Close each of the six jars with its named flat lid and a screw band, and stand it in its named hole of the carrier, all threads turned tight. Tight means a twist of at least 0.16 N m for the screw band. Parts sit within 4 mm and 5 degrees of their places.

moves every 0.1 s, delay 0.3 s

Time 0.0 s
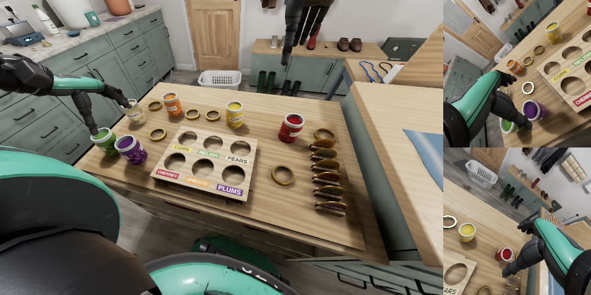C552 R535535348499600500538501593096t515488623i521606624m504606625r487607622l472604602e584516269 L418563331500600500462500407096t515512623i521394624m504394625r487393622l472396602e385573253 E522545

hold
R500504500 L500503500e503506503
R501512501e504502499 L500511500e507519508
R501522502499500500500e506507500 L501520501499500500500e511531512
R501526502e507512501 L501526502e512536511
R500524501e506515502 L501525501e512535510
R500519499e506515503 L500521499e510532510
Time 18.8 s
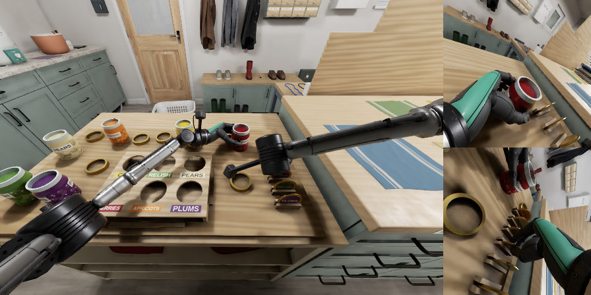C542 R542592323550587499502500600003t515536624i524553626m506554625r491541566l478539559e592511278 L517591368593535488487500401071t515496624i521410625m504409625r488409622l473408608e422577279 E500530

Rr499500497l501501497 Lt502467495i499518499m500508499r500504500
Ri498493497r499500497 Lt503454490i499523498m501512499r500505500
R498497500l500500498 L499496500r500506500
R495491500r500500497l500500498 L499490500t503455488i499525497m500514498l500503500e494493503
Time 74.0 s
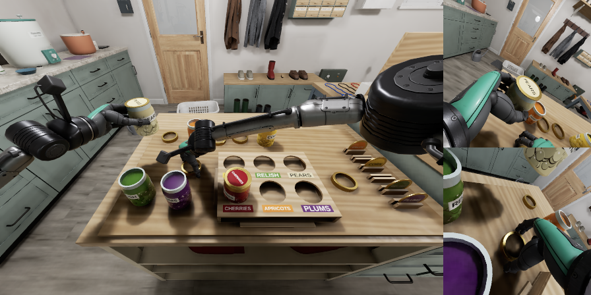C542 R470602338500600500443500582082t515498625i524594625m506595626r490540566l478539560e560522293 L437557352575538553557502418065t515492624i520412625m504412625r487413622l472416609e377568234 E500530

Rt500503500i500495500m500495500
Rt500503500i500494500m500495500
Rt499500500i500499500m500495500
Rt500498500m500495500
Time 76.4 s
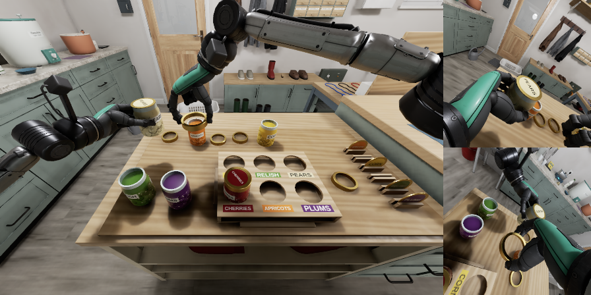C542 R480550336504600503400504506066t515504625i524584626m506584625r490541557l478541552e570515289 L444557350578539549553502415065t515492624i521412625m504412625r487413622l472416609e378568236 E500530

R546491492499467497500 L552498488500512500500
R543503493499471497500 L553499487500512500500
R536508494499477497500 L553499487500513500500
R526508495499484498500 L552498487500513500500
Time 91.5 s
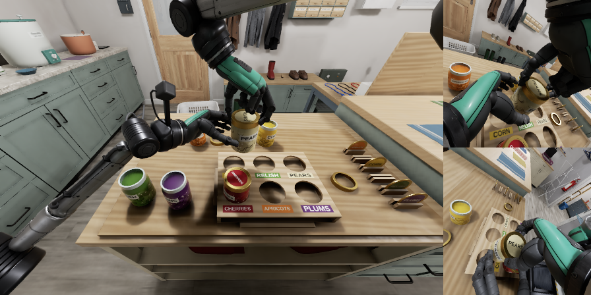C542 R513548332502600499597498474064t519507625i524587626m505587625r490543556l478541551e547491280 L504557331592538500499502400086t514503624i521401626m504402625r487404622l472407607e400580262 E500530

R529499502500479500500 L487500498499495499500
R538499503500473500500t500535494i499483498 L492501497499491498500
R544499503500469500500e552489480 L491501497499488498500
R546499503500467500500e556492475 L491502497499489498500
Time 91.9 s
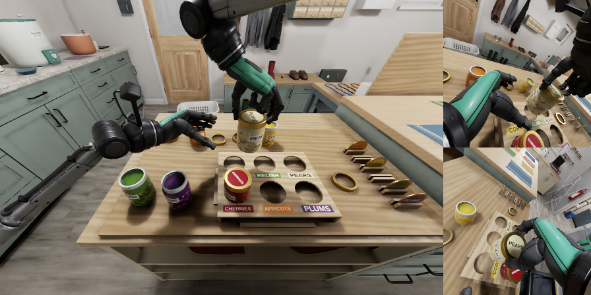C542 R519548332502600499599498490064t517507625i524586626m505587625r490543556l478541551e553489279 L491557331593537502501502400096t515512623i522394624m504394625r487394622l472398603e389575254 E500530

R546499503500466500500e563504476 L493500498499492498500
R546500503500466500500e568518477
R546500503500467500500e568530477
R541500503500471500500t500534494e558534477
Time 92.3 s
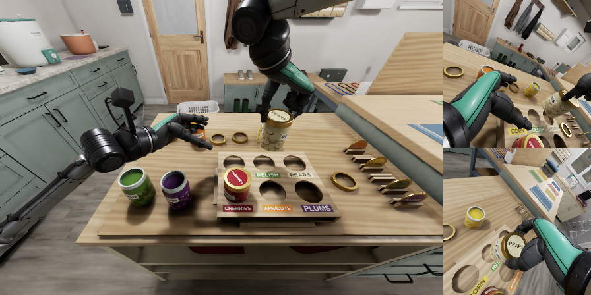C542 R537548333501600500594499534064t516508625i524586625m506587625r490543556l478541551e573485271 L487558331592535515516500401096t515512623i521394624m504394625r487393622l472398603e388577249 E500530

R535499503501476500500e546533478
R525499501501482499500e531525482 L499500499
R516498500500488499500
R507498500500494500500
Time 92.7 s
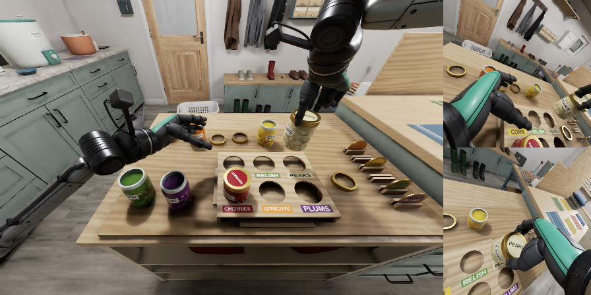C542 R554549335500600500570500572064t515508625i524586625m506587625r490543556l478541551e599495261 L487558331592535517518500402096t515512623i521394624m504394625r487393622l472398603e388578248 E500530

R502499500
R500498500500500500500
hold
R500498499
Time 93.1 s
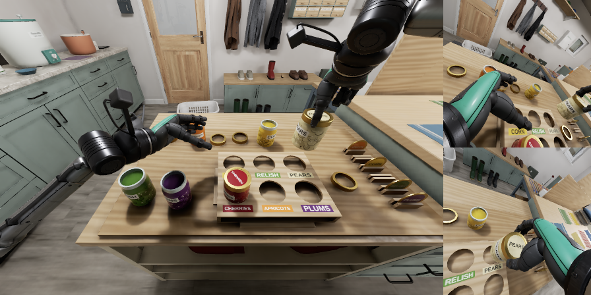C542 R560549335500600500558500582064t514508624i524586625m506587625r490543556l478541551e609503255 L487558331592535517518500402096t515512623i521394624m504394625r487393622l472398603e388578248 E500530

hold
Rt503534494m501483497
hold
hold
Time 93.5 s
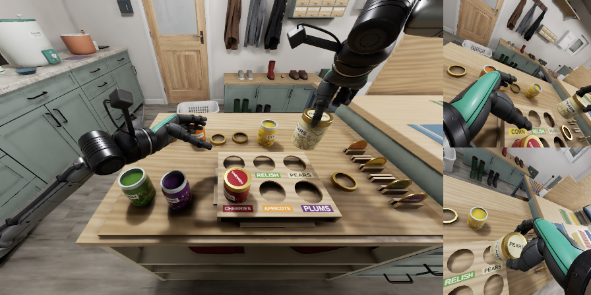C542 R560549335500600500558500582064t514508624i524586625m506587625r490543556l478541551e609503255 L487558331592535517518500402096t515512623i521394624m504394625r487393622l472398603e388578248 E500530

R499505500
R499514499499500499500
R499527499498500497500
R499534500498500496500
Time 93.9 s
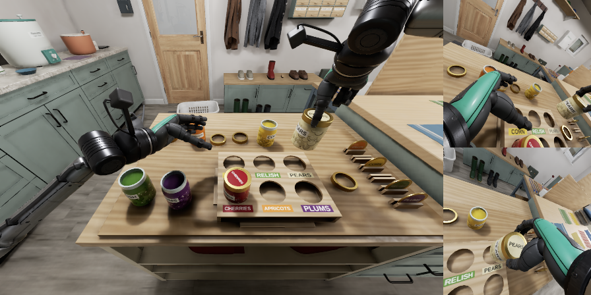C542 R560549335500600500558500582064t514508624i525586625m507587625r490543556l478541551e609503255 L487558331592535517518500402096t515512623i521394624m504394625r487393622l472398603e388578248 E500530

R498537500498500498500e497506509
R499534500t504534494m499483497
R500526499
R500520499
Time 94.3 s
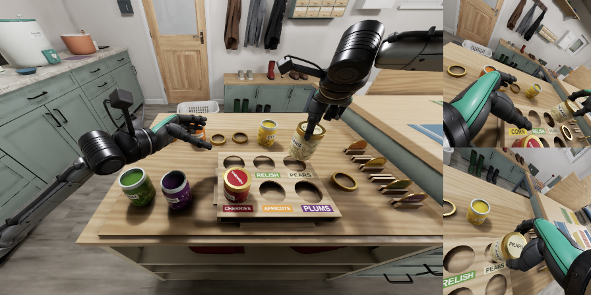C542 R560562335504600497558500582064t514508624i525586625m507587625r490543556l478541551e608505258 L487558331592535517518500402096t515512623i521394624m504394625r487393622l472398603e388578248 E500530

R499517499
R499518499500500499500
R500518499e502513505
R500514500
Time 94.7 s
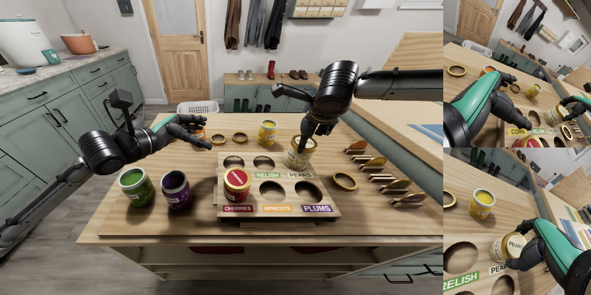C542 R560573335504600497558500582064t515508625i524586625m506587625r490543556l478541551e608508260 L487558331592535517518500402096t515512623i521394624m504394625r487393622l472398603e388578248 E500530

R501508500
hold
hold
hold
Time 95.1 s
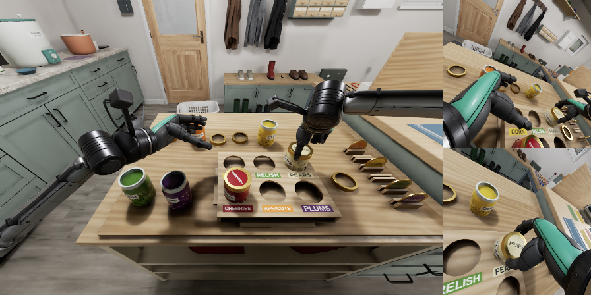C542 R560579335504600497558500582064t515508625i524586625m506587625r490543556l478541551e609513262 L487558331592535517518500402096t515512623i521394624m504394625r487393622l472398603e388578248 E500530

Rt501526496i498487499m500487498
R500503499500501500500t500509500i499496500m500495500
Rt500499500i500501500m500501500
R501502499i500501500m500501500
R501497499t501499500i500502500m500502500
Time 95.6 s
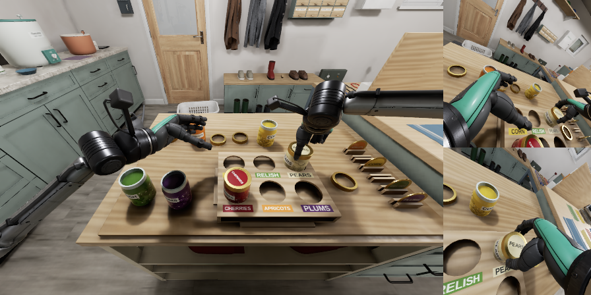C542 R560579335504600497558500582065t515507624i524587625m506587625r490543556l478541551e609513263 L487558331592535517518500402096t515512623i521394624m504394625r487393622l472398603e388578248 E500530

R500489499t500499500i500502500m500502500
R500478499t500494500i500506500m500506500r500499501l500499501
R500473499t500491500i500508500m500508500r500499502l501498503
R500475499500499500500t500493500i500505500m500506500r500499505l501498505
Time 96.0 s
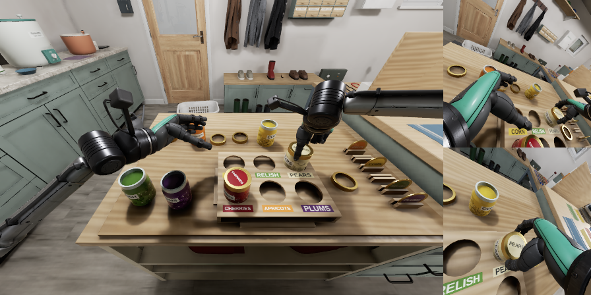C542 R560579335504600497558500581070t515505624i524589625m506590625r490543556l478541551e609513262 L487558331592535517518500402096t515512623i521394624m504394625r487393622l472398603e388578248 E500530

R500482500t500498500m500501500r500499504
R500490500r500499507
R500497500l500501503
Rr500499505l500500504
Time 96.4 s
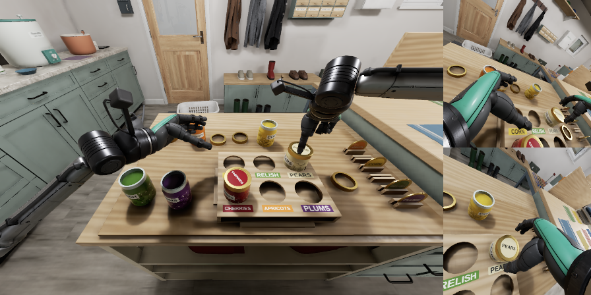C542 R560569335504600497558500582085t515497624i524596625m506597626r490542559l479539554e609511261 L487558331592535517518500402096t515512623i521394624m504394625r487393622l472398603e388578248 E500530

Rr500500502
hold
hold
hold
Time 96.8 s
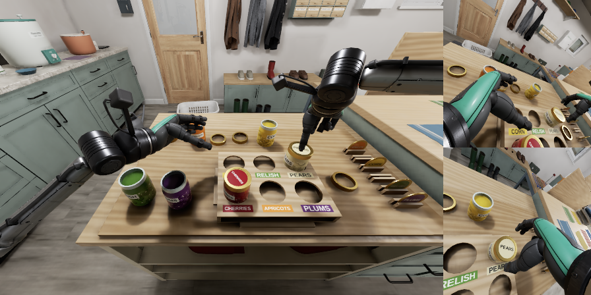C542 R560568335504600497558500582083t515498624i524595625m506596626r490540565l479539558e609510260 L487558331592535517518500402096t515512623i521394624m504394625r487393622l472398603e388578248 E500530

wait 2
R505500497500499500500t500506500i500494500m501495500e504499494 L493500498500501500500
R512500494500497500500t500511500i500488500m501489500e510503487 L485502496500504500500
R523499490500495500500t500512500i500488500m500488500e519510476 L474504492500506500500
R529500487500493501500t500511500i500488500m500488500e523517469 L467505490500507499500
R525500489500494501500t500511500i500488500m500488500 L472502492
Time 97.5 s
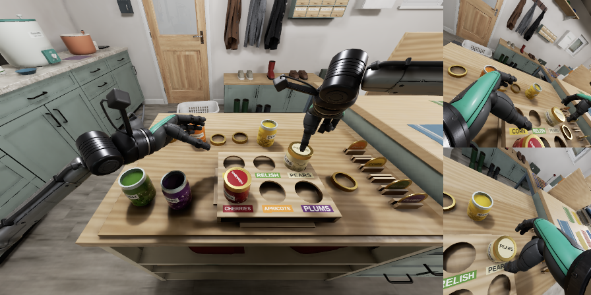C542 R561568334504600497557500582077t515501624i524592625m506593626r490540566l479539559e610510260 L485558331592535516517500401096t515512623i521394624m504394625r487393622l472398603e387577247 E500530

R516500492500496500500t500510500i500488500m500488500 L481501495500502500500e483469485
R511499495500498500500t500510500i500488500m500487500 L487502496
R510500496500498500500t500509500i500495500m500494500 L487502497500501500500
R511500495500498500500t500509500i500495500m500494500 L488502495
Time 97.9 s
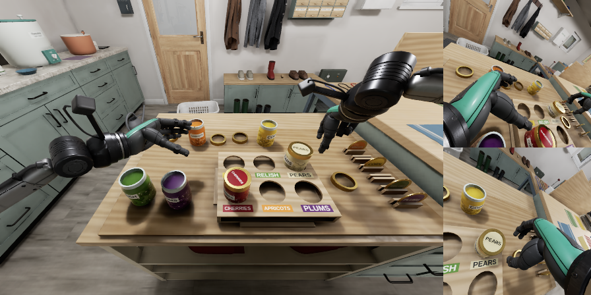C542 R571568330503600497550501587048t515515624i524576625m506577626r490540566l479539559e617516249 L474559327594534509510500400096t515512623i521394624m504394625r487393622l472398603e376564238 E500530

R512500495500497500500t500501499m500497499 L488501495500501500500
R511499495500497500500t500505498i499494499m500494498r500500498l500500498 L489501495
R511499495500497500500t500502500i500498500m500499500r500500501l501500500 L490501495500502500500e494464495
R511500495500498500500t500504500i499499500m500499500r499500500 L490501495
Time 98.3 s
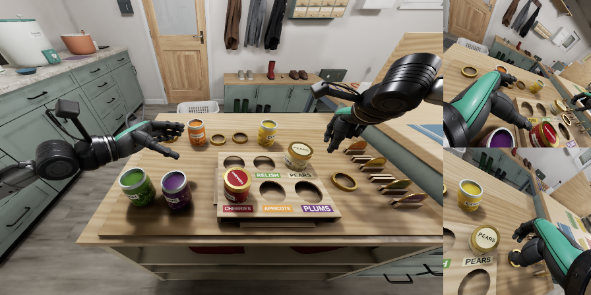C542 R575568328503600498547500588027t515525625i524568625m506568626r490540566l479539559e620519244 L469560326594534508508500400096t515512623i521394624m504394625r487393622l472398603e372553234 E500530

R512500495500498500500t500498501i500501501m500501501r500500501l500500501 L488501496
R512499495500497500500t500499500 L487501497
R513499494500497500500t500500501 L484501497501499500500
R513500494500497500500 L485501495
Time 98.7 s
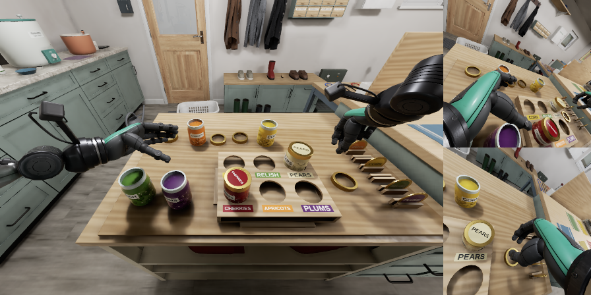C542 R580568326503600498543501590022t515528624i524565625m506565625r490540566l479539559e622523239 L465561324594534506506500400096t515512623i521394624m504393625r487393622l472398603e369538231 E500530

R513500494500497500500 L486502495
R513500494500497500500t500501500 L487502495
R512499494500497500500 L486502495
R512499494500497501500 L486501495
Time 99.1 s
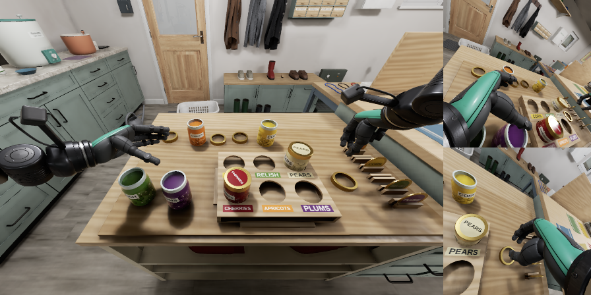C542 R585568324503600498539501592023t515528625i524565626m506565625r490540566l478539559e624528233 L458561323594534507508500400096t515512623i521394624m504393625r487393622l472398603e369530227 E500530

R514500494500497501500 L485502495
R521500491500496500500 L479504493
R528500488500494500500 L472506491
R531501486500493500500 L468506489
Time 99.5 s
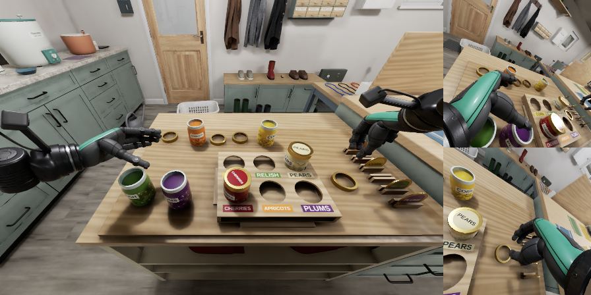C542 R590567321502600498535501594022t515528625i524565626m506565625r490540566l478539559e625533227 L453562321594534507507500400096t515512623i521394624m504393625r487393622l472398603e368529222 E500530

R536502483500491501500 L463509487500501500500
R544504480500489501500 L456512485
R548507479500489501500 L455514485
R548510479500489501500e491523475 L459514486
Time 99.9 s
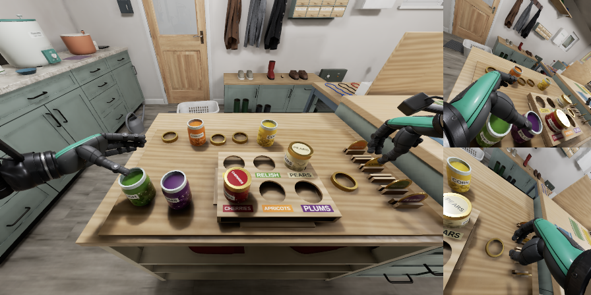C542 R601568316502600499527501596022t515528625i524565626m506565625r490540566l478539559e625541218 L441565317594534507507500400096t515512623i521394624m504394625r487393622l472398603e369531214 E500530

R543511481500489500500e492519481 L467512490e503511487
R537512484500490500500e493514486 L477509493e503512491
R529510488500493500500e495508491 L487505496499501500500e503508496
R520507491500495500500e497505495 Le501503499
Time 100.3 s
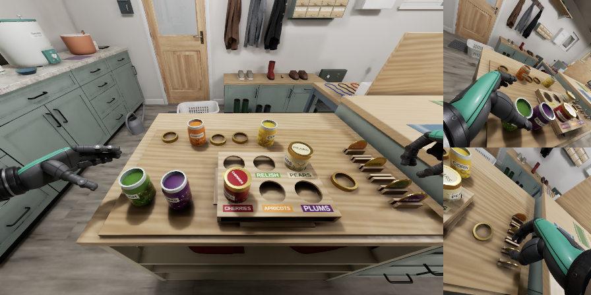C542 R621571308500600499511501599022t515528625i524565626m506565625r490540566l478539559e622551206 L423570312594534507507501400096t515512623i521394624m504393625r487393622l472398603e371536204 E500530

R511504495
R505502498
R501500500500500500500
L500500500
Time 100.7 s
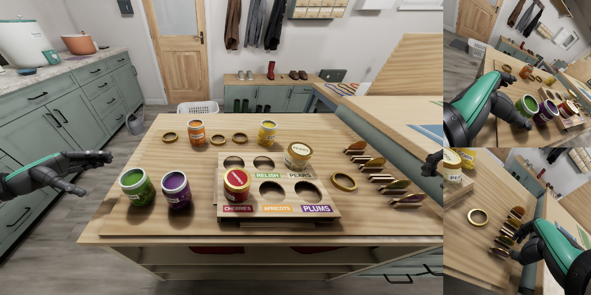C542 R631575303500600500501500600022t515528625i524565626m506565625r490540566l478539559e620556202 L418572310594534506506500400096t515512623i521394624m504393625r487393622l472398603e371539202 E500530

hold
R499502503 L502503500
R499506508 L506507500e500506500
R498510515 L513514501e500512501
R497514521e503498506 L520520502e500514504
